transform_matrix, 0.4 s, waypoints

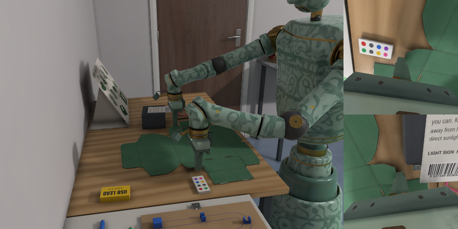R 592 -194 31, 0 -1 -100, 0 -100 1, 0. L 590 188 32, 0 1 -100, -1 -100 -1, 0. Base. Camera 844 1050 595, -17 -91 -38, -98 20 -3
right matrix: 1.000 0.000 0.000 0.592 0.000 -1.000 -0.010 -0.194 0.000 0.010 -1.000 0.031; gripper: 0.000
left matrix: 1.000 -0.010 0.002 0.590 -0.010 -1.000 0.006 0.188 0.002 -0.006 -1.000 0.032; gripper: 0.000
base: 0.000 0.000 0.000

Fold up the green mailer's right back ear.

right matrix: 1.000 -0.005 0.005 0.592 -0.005 -1.000 0.004 -0.156 0.005 -0.004 -1.000 0.073
left matrix: 1.000 0.001 -0.001 0.590 0.001 -1.000 0.001 0.149 -0.001 -0.001 -1.000 0.074
